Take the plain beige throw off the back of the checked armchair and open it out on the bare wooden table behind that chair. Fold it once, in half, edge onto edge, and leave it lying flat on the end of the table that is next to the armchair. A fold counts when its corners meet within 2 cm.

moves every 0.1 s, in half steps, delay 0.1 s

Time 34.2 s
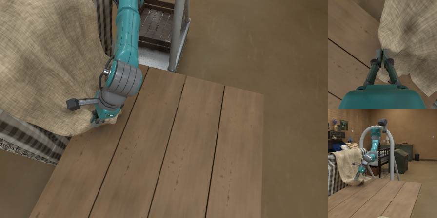C563 R449634309448584485457490590004

R536470445486472505500
R534478446484470505500
R536482447482468505500
R536482447480468505500
R536484449479468506500
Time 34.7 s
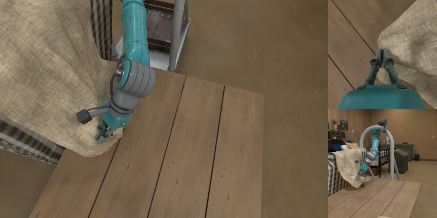C563 R459628294451578461436498577004

R534486452481470507500
R520490471488480503500
R507494490
hold
hold
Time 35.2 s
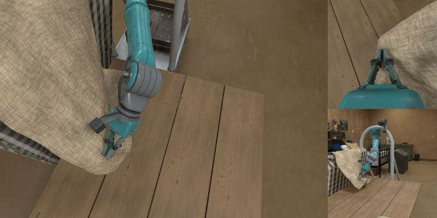C563 R465625284458571443422504563004

hold
hold
hold
hold
hold
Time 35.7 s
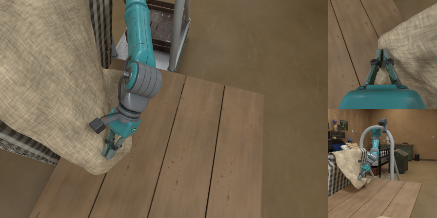C563 R466625284458570443422504563004

hold
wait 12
R498500500491508489500
R498504496486516477500
R496506494484518473500
R498504494482520473500
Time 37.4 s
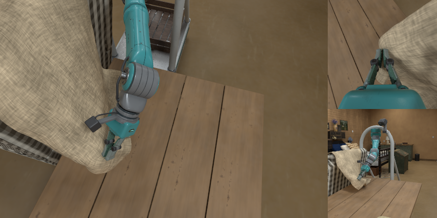C563 R465626283461571442428516568004

R498506494482520473500
R498504494484520473500
R498504494484520473500
R500504494482520473500
R498506496482520473500
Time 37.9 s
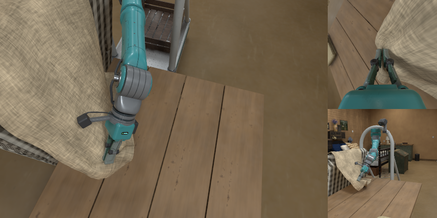C563 R465628280467571437450543575004

R496504496484520475500
R492506499488518477500
R487512507491516481500
R478522520499510492500
R472530532508506501500
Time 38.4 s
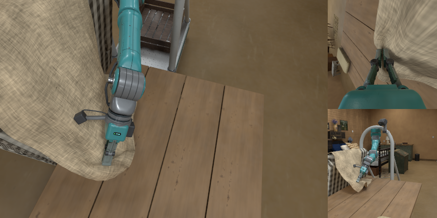C563 R463632280470570435473559576004

R467532536512504503500
R467530538512504503500
R467530542514504505500
R469526544516502505500
R471522546518502505500
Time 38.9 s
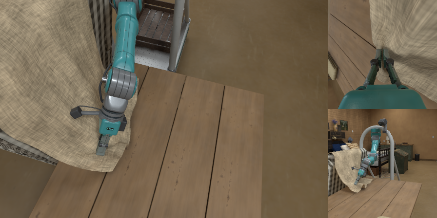C563 R454641290466576444474550583004

R472518550520500505500
R472516552520500505500
R472518552520500505500
R472516550520502507500
R473516546520502507500
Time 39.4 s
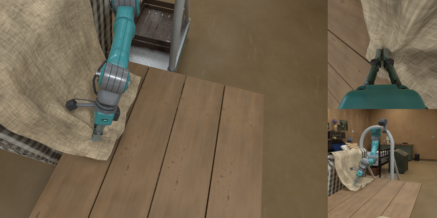C563 R446647304462582458472533590004

R484508529
R495502512
R500496504502500500500
hold
hold
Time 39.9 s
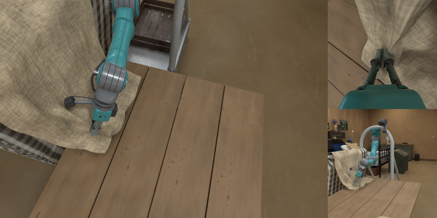C563 R444649308460584464471526592004

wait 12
R500496502500500500512
R500494502500500500527
hold
R500494502500500500540
R502488502
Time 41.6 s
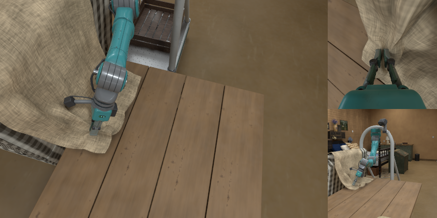C563 R444648308460584464471526592013

R504478500500500500530
R506468496
R509464489498500500500
R514466477494500498500
R514472467492500497500
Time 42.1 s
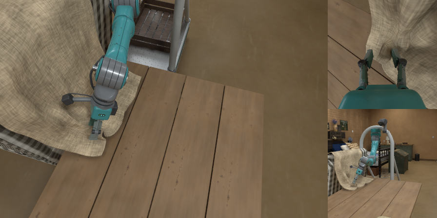C563 R445642306460584463471527592050

R510482479494500498500
hold
R500498502498500500500
hold
hold
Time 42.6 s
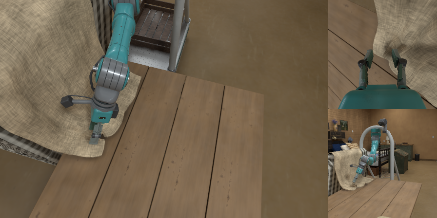C563 R447639302461583460472531591050

hold
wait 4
R497504492507484511484
R495510482514468521468
R496510478516462525500
R496510478514462525460
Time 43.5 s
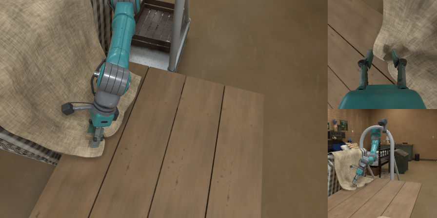C563 R447641299459582460455521587050

R496512478514462523460
R495514480514464521469
R495518486507474515500
R496526494498486506500
R498530496492492499500
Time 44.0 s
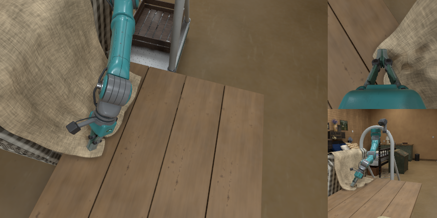C563 R445646294457579456430502572000

R498528496492496499500
R498516500494498500500
hold
hold
hold
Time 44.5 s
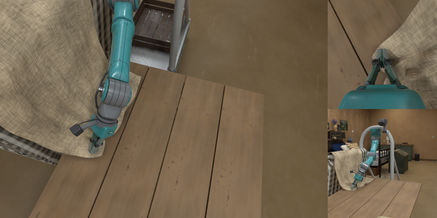C563 R445652293459576450427505569000

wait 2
R497500486488494501500
R496500470476490502500
R495498464470488502500
R497500466472486502500
R499498480482492503500
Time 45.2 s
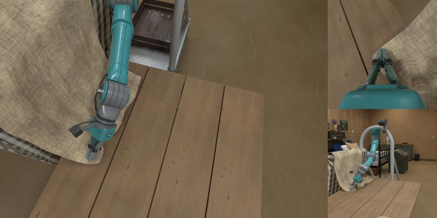C563 R444652286462566436423515561000

hold
R502500500498498500500
hold
hold
R500500504
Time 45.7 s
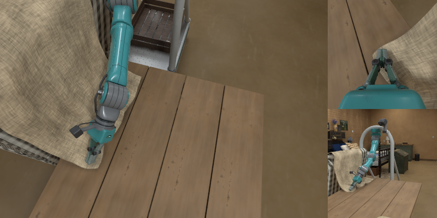C563 R444652284463562431421517558000

hold
R500488504
R500464506
R505450518496500502500
R511456541492500503500
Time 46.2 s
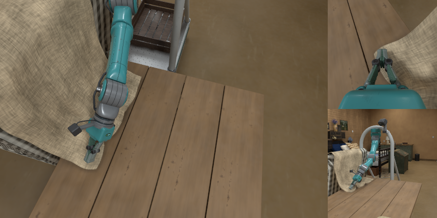C563 R444647285463562431421518558000

R517472563492498503500
R522476580494496502500
R525480590496494502500
R525484592502494504500
R525488592506492504500
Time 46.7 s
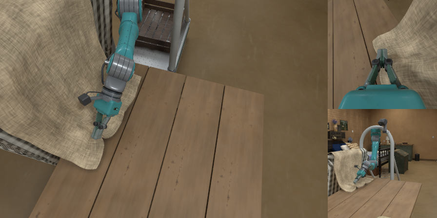C563 R450641304465558427418519554000

R527492592508490503500
R527494594510490501500
R527496594512490501500
R527500594514488503500
R527504594516486503500
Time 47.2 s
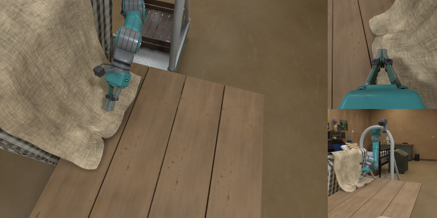C563 R458639330470564429413513548000

R527506594518486503500
R527510594520484501500
R525514592520484501500
R525516590520484503500
R522518580518484503500
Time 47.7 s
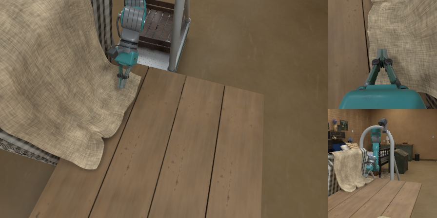C563 R465642355478574436407503536000

R514524551512490501500
R508530525508496501500
R503534510504498500500
R500530504
R500516502
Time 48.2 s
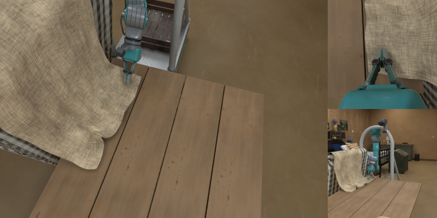C563 R468651364482579441404500529000

hold
hold
R502498506
R505498520500498500500
R509498535
R513498543500498500500
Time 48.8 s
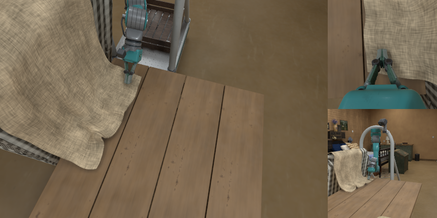C563 R468652366482579441404500529000

R513498545500496500500
R513498545
R513500543500498498500
R513498543500496500500
R513498543
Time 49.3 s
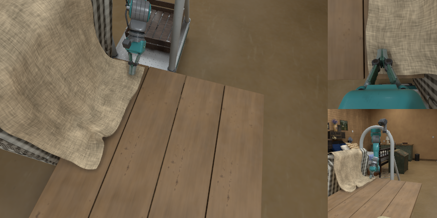C563 R471652377483579440404500527000

R513498543500498500500
R513498541500498498500
R508498527
hold
hold
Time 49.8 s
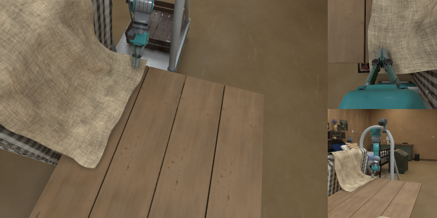C563 R475652388485579440403500524000

hold
hold
hold
hold
hold
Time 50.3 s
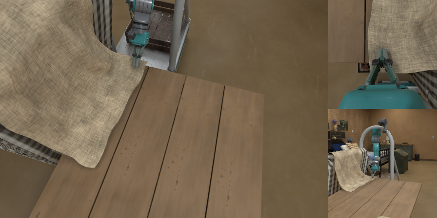C563 R475652388485579440403500524000

hold
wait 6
R498474500
R496452494
R490452471496502500500
R482462449494504500500
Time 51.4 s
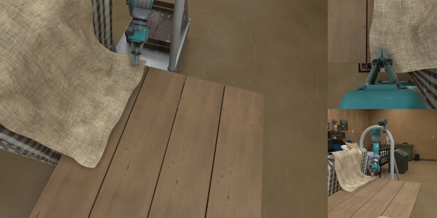C563 R474646386485578440403501524000

R475470432494506500500
R472476422494506500500
R470482418494506500500
R470488418496506500500
R470496418498506502500
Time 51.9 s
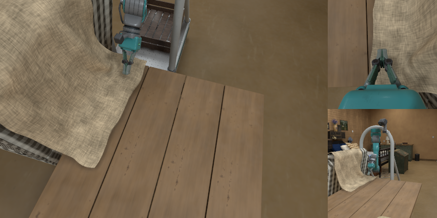C563 R467640366482576437404502529000

R472502418500506502500
R470506418502506500500
R470512420504504500500
R473518426506504500500
R477522436506502500500
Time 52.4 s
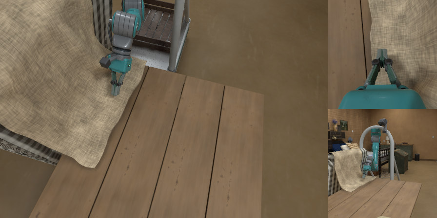C563 R459642343479577440406501534000

R485526461
R493530483500502500500
R500532498
R502528502500500500500
R500516502
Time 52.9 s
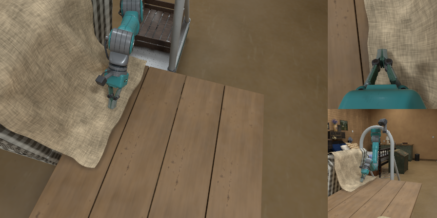C563 R456650335478579443407500536000

R500504502
hold
hold
R522498496500496500500
R545498489500492500500
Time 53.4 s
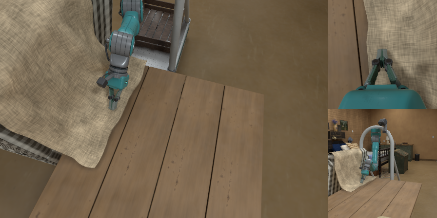C563 R457652335478579443406500535000

R553498488500492500500
R553498488500492500500
R553496488500492500500
R553498488500492498500
R553498488498492498500
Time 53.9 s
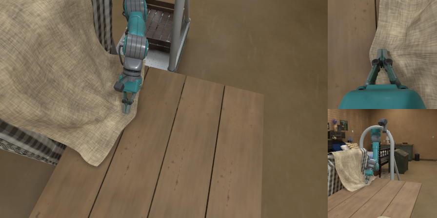C563 R471652331482579441404499528000

R553496486498492500500
R551498486500492500500
R553498488500492500500
R553498488500492500500
R553498488500492498500
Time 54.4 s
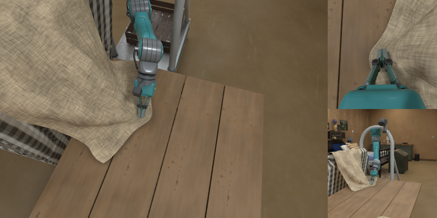C563 R486652327487579440402499521000

R551498488500492498500
R553498488498492500500
R553498488498494500500
R553496488500494498500
R553498486500492498500
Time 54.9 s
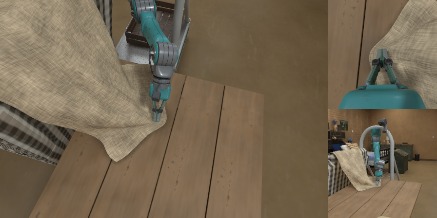C563 R500652323491579439401499515000

R551498486500492500500
R553496488500492500500
R551498488500494498500
R551496488498494498500
R553498488500492500500
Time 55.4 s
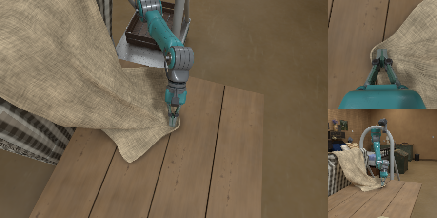C563 R515652318495579439400500508000

R553498488500492500500
R553496488500492498500
R551496490500494498500
R551498490498494500500
R553496490498494500500
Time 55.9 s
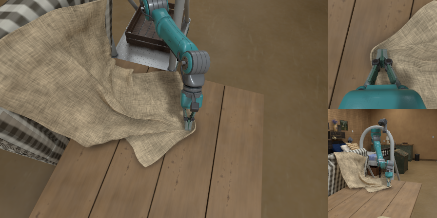C563 R529652315499579439400500502000

R553498490500494500500
R553496490500494498500
R553496490500494498500
R551496490500494500500
R553496490498492500500
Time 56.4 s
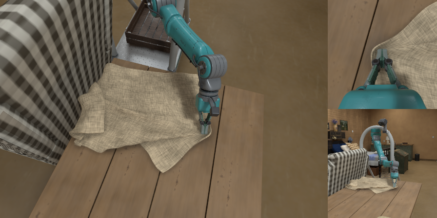C563 R544652311502579439400500496000

R553496492496492498500
R553496492494492496500
R555496492490490493500
R555498494485488489500
R553496494481488487500
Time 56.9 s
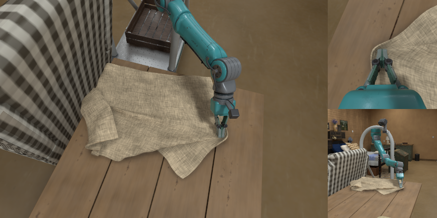C563 R559652308510575435401502488000

R552498496479486484500
R556498496479486484500
R555498494479486486500
R555498494479486486500
R550498496479486486500
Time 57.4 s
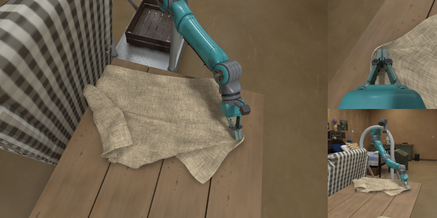C563 R574652306527559424404511474000

R532498500487492491500
hold
R500498502
R498498502500498498500
hold
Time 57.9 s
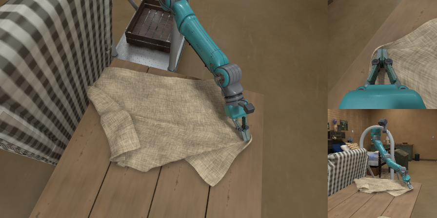C563 R580652305534552421406514469000

hold
hold
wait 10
R496474504502504494500
R490454505503510486532
R479450508506518474500
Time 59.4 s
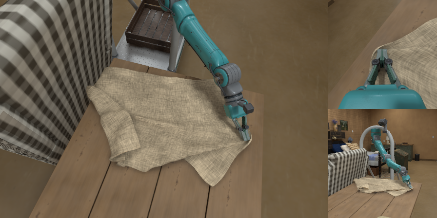C563 R579651306535552422406517469000

R471460512511524463540
R465466511514530453540
R461470513516534447540
R457472515516536443540
R457474515516536441540
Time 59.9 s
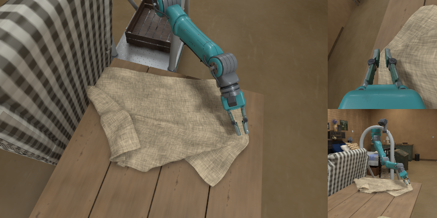C563 R572641308534548419415552496023

R459476515518536441540
R459478517518536441534
R457478515518536441500
R457478515520536441500
R457476515518536441500
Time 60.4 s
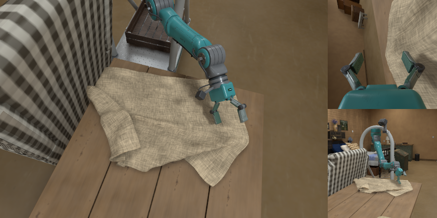C563 R561636312531544416454585528096

R457478517518536441500
R457480517520536441500
R459478515518534441500
R459480515518534441500
R457482517519536439500
